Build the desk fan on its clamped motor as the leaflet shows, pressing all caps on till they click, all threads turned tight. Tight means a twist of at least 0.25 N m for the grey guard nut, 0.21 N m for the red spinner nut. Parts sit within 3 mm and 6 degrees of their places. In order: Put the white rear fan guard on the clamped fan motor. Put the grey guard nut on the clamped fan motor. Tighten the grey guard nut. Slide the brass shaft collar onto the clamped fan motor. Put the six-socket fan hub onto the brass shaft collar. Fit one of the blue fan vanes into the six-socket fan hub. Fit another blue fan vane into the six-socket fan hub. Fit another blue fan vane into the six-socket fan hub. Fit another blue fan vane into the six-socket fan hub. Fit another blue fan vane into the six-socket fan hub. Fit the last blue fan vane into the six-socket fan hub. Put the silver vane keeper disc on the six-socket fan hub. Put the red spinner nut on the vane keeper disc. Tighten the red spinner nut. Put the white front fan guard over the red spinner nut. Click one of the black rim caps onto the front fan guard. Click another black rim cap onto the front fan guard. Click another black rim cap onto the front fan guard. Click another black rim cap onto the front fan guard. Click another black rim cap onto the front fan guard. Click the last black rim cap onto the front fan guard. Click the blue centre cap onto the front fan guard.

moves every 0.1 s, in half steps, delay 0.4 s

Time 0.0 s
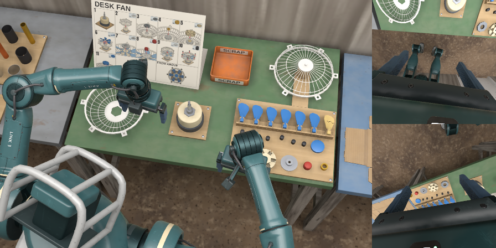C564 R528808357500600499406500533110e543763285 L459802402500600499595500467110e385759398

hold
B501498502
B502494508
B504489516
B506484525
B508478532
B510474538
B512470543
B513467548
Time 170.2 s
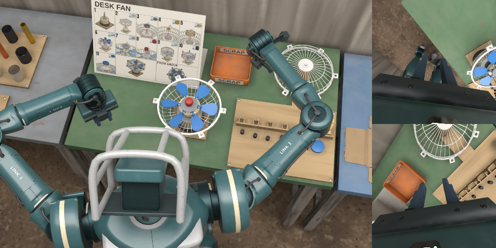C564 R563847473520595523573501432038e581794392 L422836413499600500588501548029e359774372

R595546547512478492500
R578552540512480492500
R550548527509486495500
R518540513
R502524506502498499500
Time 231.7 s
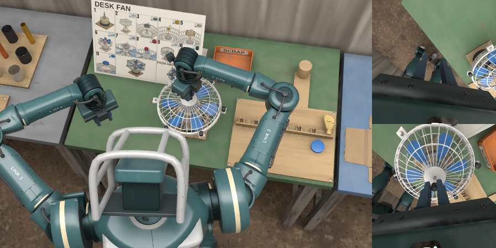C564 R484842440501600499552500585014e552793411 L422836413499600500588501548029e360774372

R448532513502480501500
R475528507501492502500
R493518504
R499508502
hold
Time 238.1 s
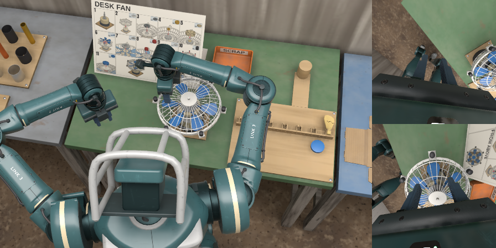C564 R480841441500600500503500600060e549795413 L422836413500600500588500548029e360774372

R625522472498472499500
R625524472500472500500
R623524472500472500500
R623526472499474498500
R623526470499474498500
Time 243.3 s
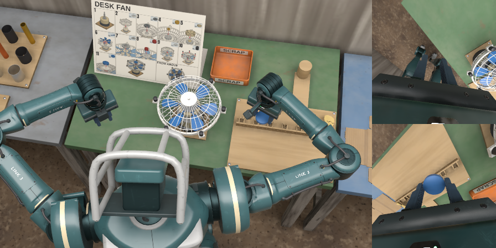C564 R546853427501600500417501555047e594802374 L422836413499600500588501548029e360774372

R381476529
R384480530e413480573
R389484528e408480564
R411494522e422488548
R436504515
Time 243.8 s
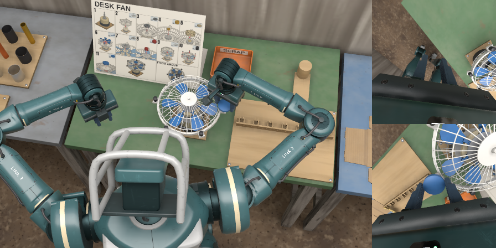C564 R514845434502600500417502555047e575799398 L422836413499600500588501548029e360774372

R465508508
R488508503
R501506502
R502504499498500501500
hold
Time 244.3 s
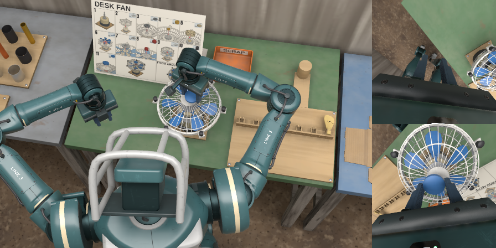C564 R490843440501600500417501555047e557796410 L422836413499600500588501548029e360774372

hold
hold
R500502500502500499500
R501506502
R502510501502500499500
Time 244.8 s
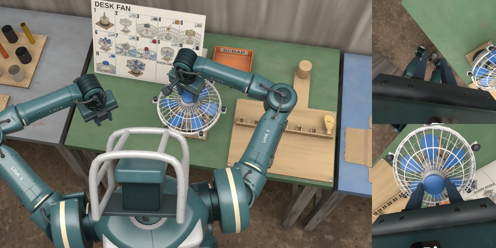C564 R490844440501600499417501555047e557796410 L422836413499600500588501548029e360774372

R502510499
R500510500
R500510500
R500512500
R500512500
R500516500
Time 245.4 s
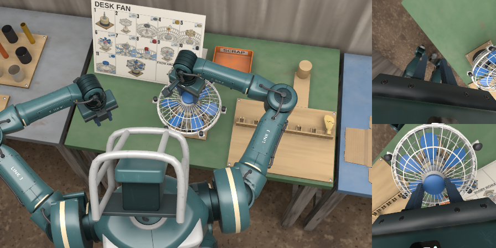C564 R490846440501600500417501555047e557797410 L422836413499600500588501548029e360774372

R500520500
R500522500
R500526500
R500526500
R501502502500500500500
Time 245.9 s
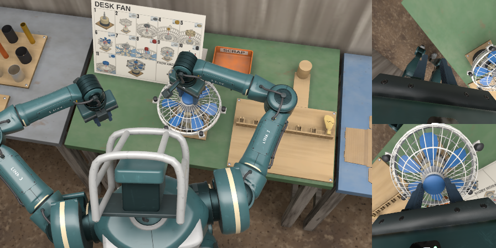C564 R490848440501600501417501555047e557798410 L422836413499600500588500548029e360774372

hold
hold
hold
hold
hold
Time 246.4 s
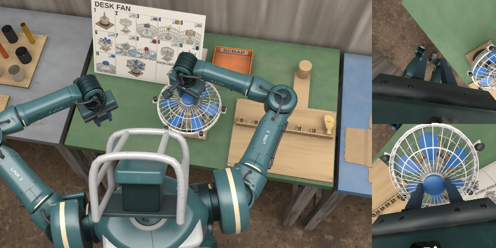C564 R490848440501600501417500555047e558798409 L422837413499600500588501548029e360774372

R499498498
R499496498
R500494500
hold
hold
R500500500
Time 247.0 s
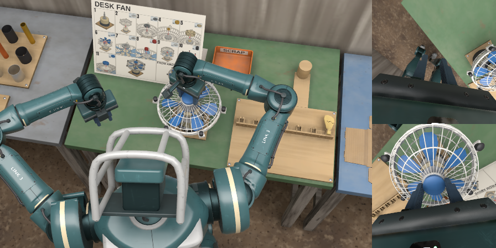C564 R490848440501600501417500555047e558798409 L422836413499600500588501548029e360774372

hold
hold
hold
R499500498500500500515
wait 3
R500492500
R501470498
R506450484
R516440454
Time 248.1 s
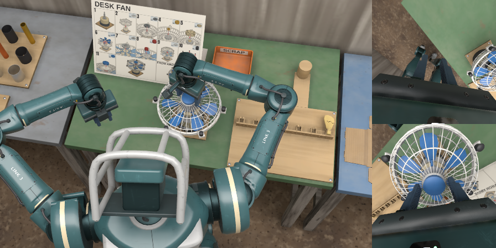C564 R490848440501600501417500555062e558798409 L422836413499600500588501548029e360774372

R523438431498502501500
R527448421
R525462428
R517478445
R511490466
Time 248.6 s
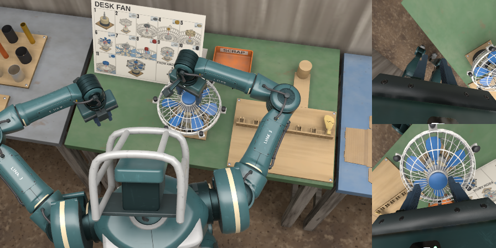C564 R492837434501600501417500555062e562793406 L422836413499600500588501548029e360774372

R506498484
hold
hold
hold
hold
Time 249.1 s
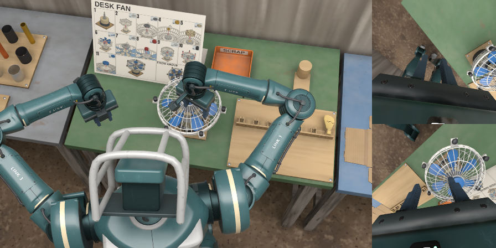C564 R497830419501600501417500556062e568791402 L422836413499600500588501548029e360774372

hold
hold
hold
hold
hold
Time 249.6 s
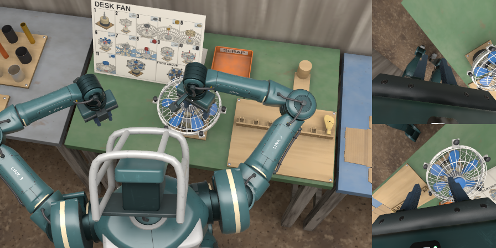C564 R497830419501600500417501556062e568791402 L422836413499600500588501548029e360774372

hold
hold
hold
hold
hold
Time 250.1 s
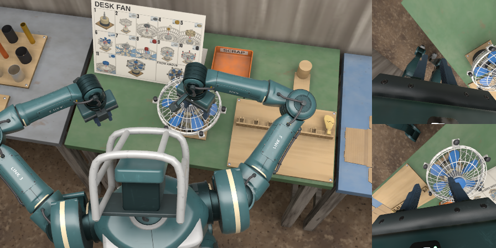C564 R497830419501600500417501556062e568791402 L422836413499600500588501548029e360774372

done
